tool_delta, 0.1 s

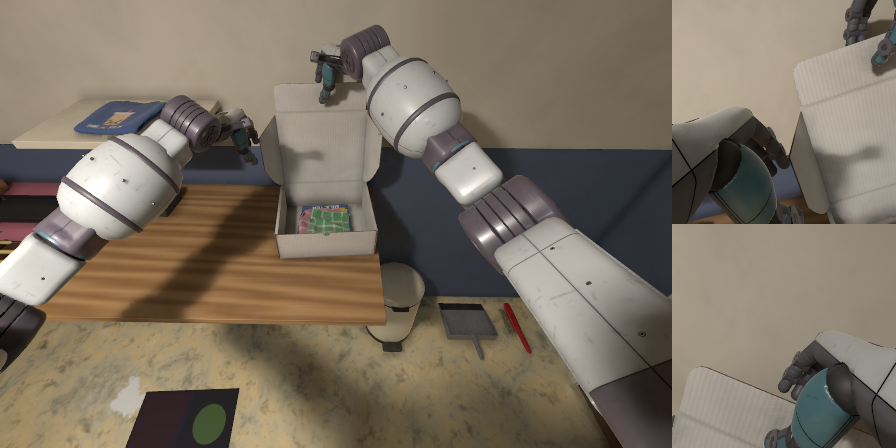R -37 303 887, -32 86 41, -7 -45 89, 51, tips 22 23 153, 30 94 155, 6 94 154. L -232 420 753, 22 91 35, 17 32 -93, 50, tips 22 -22 153, 30 -93 154, 6 -94 154. Base. Head 0 43. Camera 1504, 0 68 73, 100 0 0

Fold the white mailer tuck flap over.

R500499500500500500499t500502500i500497500m500498500 L500500500500500500501t500500500i500499500m500500500 B500500500 E499500
